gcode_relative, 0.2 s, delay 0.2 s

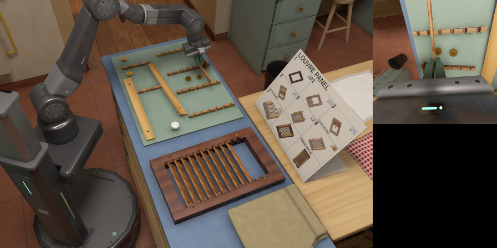R 489 -484 989, 12 -13 -98, -59 79 -17, 5. Base. Camera -695 -747 2001, 62 17 -76, 27 -96 0

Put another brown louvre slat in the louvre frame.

G91 G1 X-42.5 Y-20.2 Z0.9 A-2.1 B-2.0 C0.0 S0.0
